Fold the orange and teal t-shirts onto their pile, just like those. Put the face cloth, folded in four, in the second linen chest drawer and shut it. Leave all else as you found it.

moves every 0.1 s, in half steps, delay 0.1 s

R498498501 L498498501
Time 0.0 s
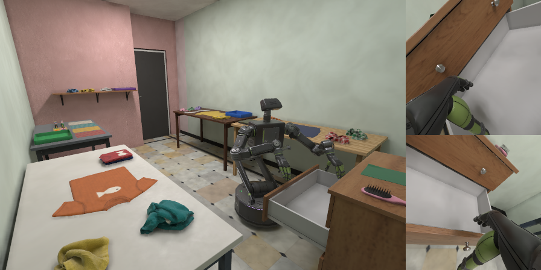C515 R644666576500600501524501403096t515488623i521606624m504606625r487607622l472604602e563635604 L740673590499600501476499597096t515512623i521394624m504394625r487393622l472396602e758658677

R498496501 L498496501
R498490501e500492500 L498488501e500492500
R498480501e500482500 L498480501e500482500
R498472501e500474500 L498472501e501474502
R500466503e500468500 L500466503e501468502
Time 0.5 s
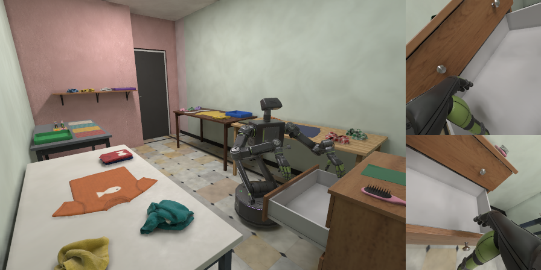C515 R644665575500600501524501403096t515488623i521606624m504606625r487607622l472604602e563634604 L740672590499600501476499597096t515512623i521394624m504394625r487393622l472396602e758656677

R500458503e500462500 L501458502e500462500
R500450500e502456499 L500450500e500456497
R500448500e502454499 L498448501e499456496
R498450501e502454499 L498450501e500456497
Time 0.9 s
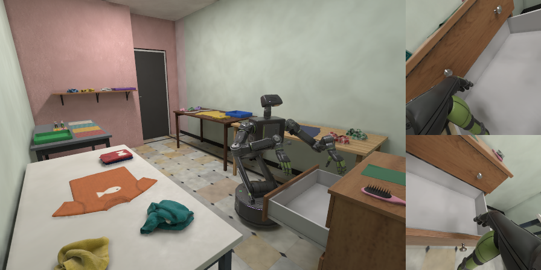C515 R644656576500600501524501403096t515488623i521606624m504606625r487607622l472604602e563625604 L740662590499600501476499597096t515512623i521394624m504394625r487393622l472396602e758648677

R498456501e500458500 L498454501e500458500
R498456501e500458500 L498454501e500458500
R498456501e500458500 L498456501e500458500
R500458503e500460500 L498458501e500460500
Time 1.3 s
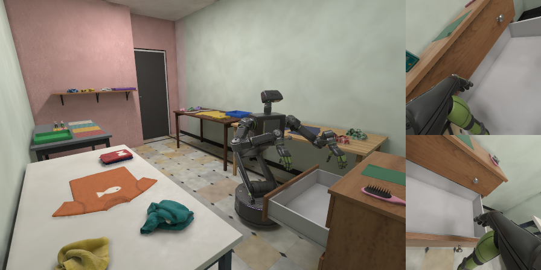C515 R644646575500600501524501403096t515488623i521606624m504606625r487607622l472604602e563616604 L740652590499600501476499597096t515512623i521394624m504394625r487393622l472396602e758638676

R500458503e500460500 L498458501e500460500
R498460501e500460500 L498458501e500460500
R498456501e500458500 L498456501e500458500
R498458501e498460501 L500458503e500460500
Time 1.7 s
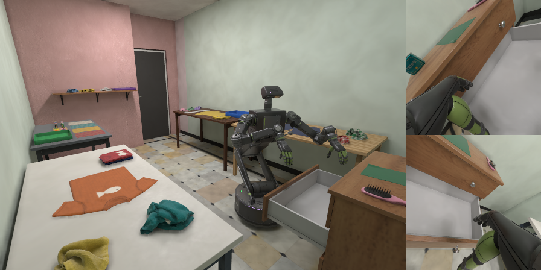C515 R644637575500600501524501403096t515488623i521606624m504606625r487607622l472604602e563607604 L740643590499600501476499597096t515512623i521394624m504394625r487393622l472396602e758629676

R498460501e500460500 L500458503e500460500
R498462501e500462500 L498460501e500462500
R498460501e500462500 L498458501e500462500
R498458501e500462500 L498458501e500462500
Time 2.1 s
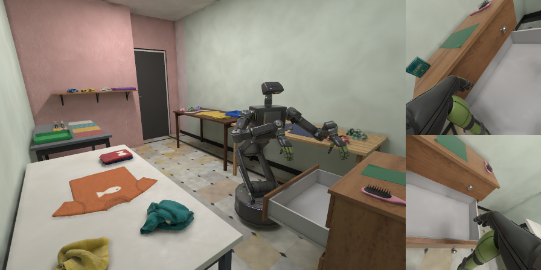C515 R644629575500600501524501403096t515488623i521606624m504606625r487607622l472604602e563598604 L740636590499600501476499597096t515512623i521394624m504394625r487393622l472396602e758621677

R500460503e500462500 L498460501e500462500
R500462503e500462500 L498462501e498462501
R498458501e500460500 L500458503e498460501
R498454501e500458500 L498454501e499458498
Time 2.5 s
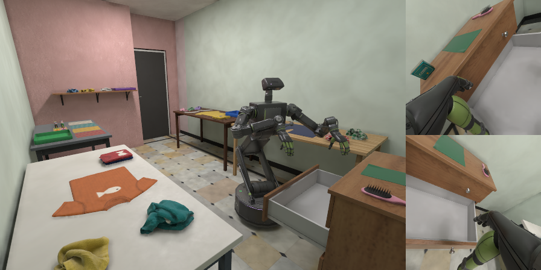C515 R644620575500600501524501403096t515488623i521606624m504606625r487607622l472604602e563590604 L740626590499600501476499597096t515512623i521394624m504394625r487393622l472396602e758612677

R498454501e500456500 L498452501e499456498
R498452501e500456500 L498452501e500454500
R498454501e500456500 L500454503e500456500
R500456503e500456500 L498456501e500458500
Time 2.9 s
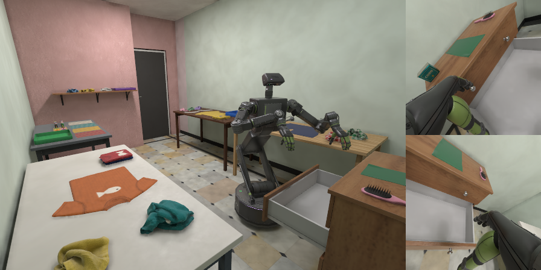C515 R644610575500600501524501403096t515488623i521606624m504606625r487607622l472604602e563580604 L740617590499600501476499597096t515512623i521394624m504394625r487393622l472396602e758603677

R500456503e500458500 L498456501e499458498
R497454502e500458500 L498454501e499456498
R497454502e500458500 L498452501e500456500
R498456501e500458500 L498456501e500458500
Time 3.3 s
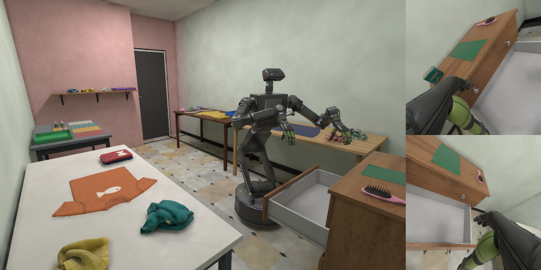C515 R644601575500600501524501403096t515488623i521606624m504606625r487607622l472604602e563571604 L740608590499600501476499597096t515512623i521394624m504394625r487393622l472396602e758593677

R498460501e500458500 L500460503e498460501
R500468503e498464501 L500468503e498464504
R500478503e500474503 L498476501e500472503
R498486501 L498484501e500484500
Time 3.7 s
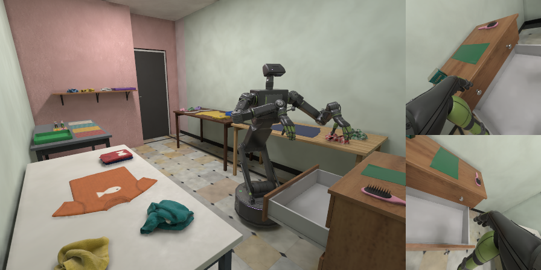C515 R644593575500600501524501403096t515488623i521606624m504606625r487607622l472604602e563562604 L740600590499600501476499597096t515512623i521394624m504394625r487393622l472396602e758585677

R498492501
hold
hold
hold
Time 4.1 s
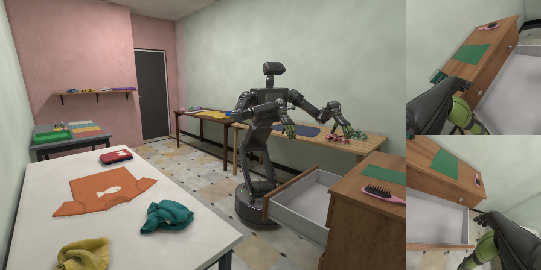C515 R644591575500600501524501403096t515488623i521606624m504606625r487607622l472604602e563561604 L740598590499600501476499597096t515512623i521394624m504394625r487393622l472396602e758583677

hold
hold
B500500495
B500499487
R497498502 B501498477
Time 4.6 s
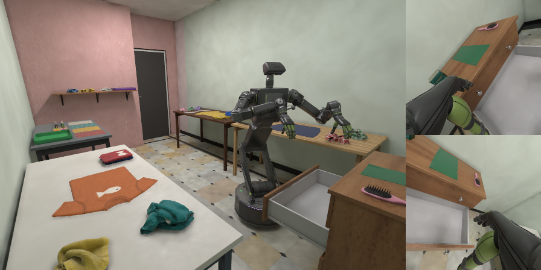C515 R643591575500600501523501403096t515488623i521606624m504606625r487607622l472604602e563560604 L739598589499600501477499597096t515512623i521394624m504394625r487393622l472396602e758583677

B501497469
B501496460
B501495453
B502495446
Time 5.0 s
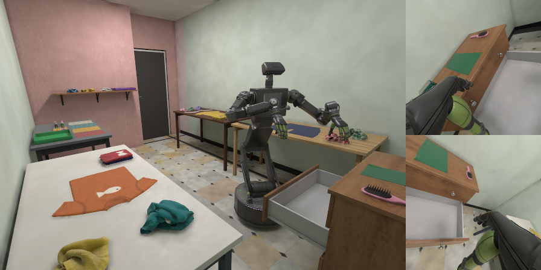C515 R629591575500600501513501401096t515488623i521606624m504606625r487607622l472604602e553560611 L726598579499600501487499599096t515512623i521394624m504394625r487393622l472396602e755583666

B502495440
B502494434
B501493429
B501492424
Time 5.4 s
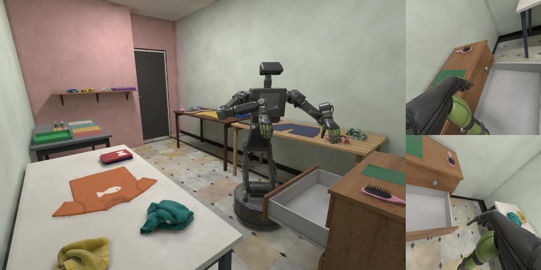C515 R608591578500600501498501400096t515488623i521606624m504606625r487607622l472604602e538560627 L704598566499600501503499600096t515512623i521394624m504394625r487393622l472396602e745583645

B502492420
B502493419
B502493418
B502492417
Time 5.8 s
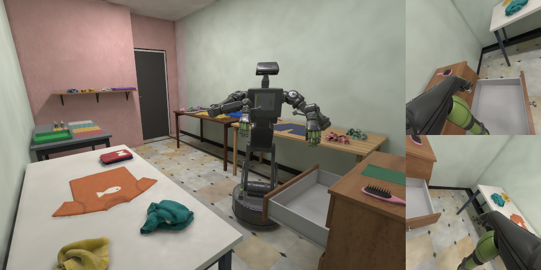C515 R574591590501600501471501404096t515488623i521606624m504606625r487607622l472604602e521560652 L663598553500600501529499596096t515512623i521394624m504394625r487393622l472396602e727583621

B502492418
B502493421
B502493422
B502493426
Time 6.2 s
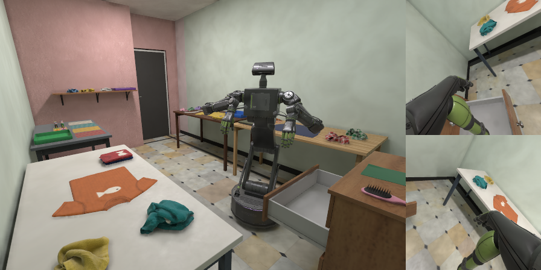C515 R547591608501600501449501414096t515488623i521606624m504606625r487607622l472604602e510560682 L624598550500600501552499586096t515512623i521394624m504394625r487393622l472396602e703583601

B502493431
B501494435
B501495442
B501495449
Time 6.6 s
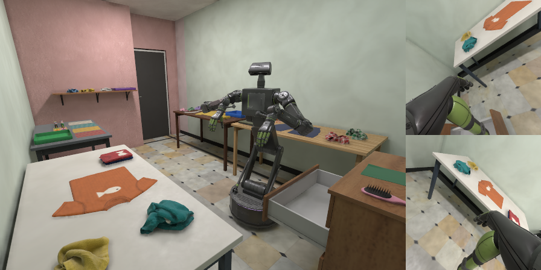C515 R530591626501600501434501425096t515488623i521606624m504606625r487607622l472604602e507560709 L595598555500600501567499575096t515512623i521394624m504394625r487393622l472396602e678583589

B501496456
L501498502 B501497464
B501497472
B501498481
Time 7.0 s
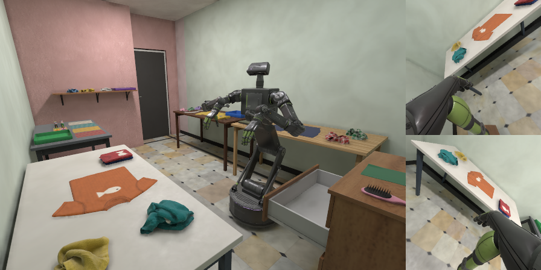C515 R519591642501600500423501436096t515488623i521606624m504606625r487607622l472604602e509560727 L573598562501600501577499564096t515512623i521394624m504394625r487393622l472396602e662583584

B500499490
hold
hold
hold
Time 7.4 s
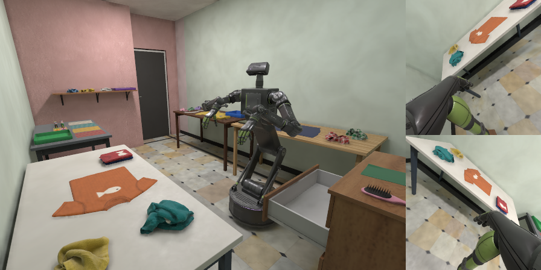C515 R517591645501600500422501438096t515488623i521606624m504606625r487607622l472604602e509560731 L569598564501600501579499562096t515512623i521394624m504394625r487393622l472396602e657583584

hold
hold
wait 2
B501500500
B504500500
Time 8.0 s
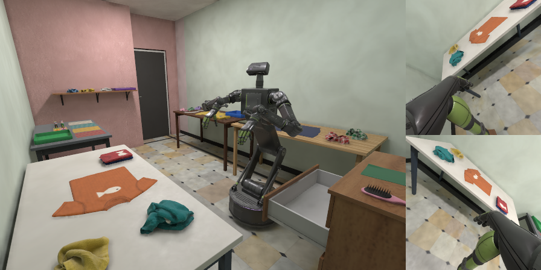C515 R517591645501600501422501438096t515488623i521606624m504606625r487607622l472604602e509560731 L570598564500600501578499562096t515512623i521394624m504394625r487393622l472396602e657583584

B508499500
B513499500
B518498500
B522498500
